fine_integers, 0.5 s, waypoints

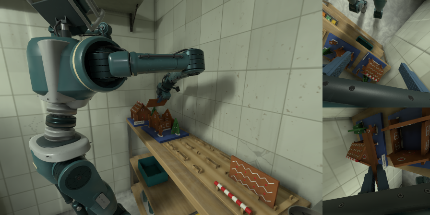R 529 -66 218, 26 66 -71, -25 -66 -71, 7. L 308 159 446, 0 0 -100, 0 100 0, 110. Base. Camera -226 -685 385, 77 60 -22, 62 -79 0
52946,-6592,21843,-23222,4328,-1843,684,30826,15904,44634,8,31410,8,11000,0,0,0

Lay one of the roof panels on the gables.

56301,-5279,16265,-23203,4322,-1918,0,30800,15869,44643,9,31413,-5,11000,-10,-19,-4
